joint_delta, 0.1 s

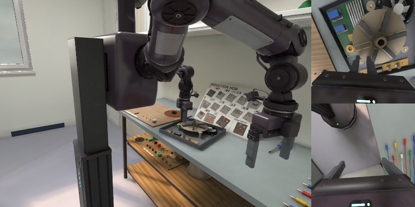R joints 52 134 -63 126 -73 19 -164, 201 -522 212, 0 0 -100, 97 -25 0, 110. L joints 97 21 -113 98 -69 3 -26, 453 61 80, 1 1 -100, -21 -98 -1, 20. Torso joints 758. Base. Camera -275 -693 466, 55 79 -27, 83 -56 2

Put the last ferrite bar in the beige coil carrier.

R500499499500501498501500 L503605488526504489543507 T501 B500500500
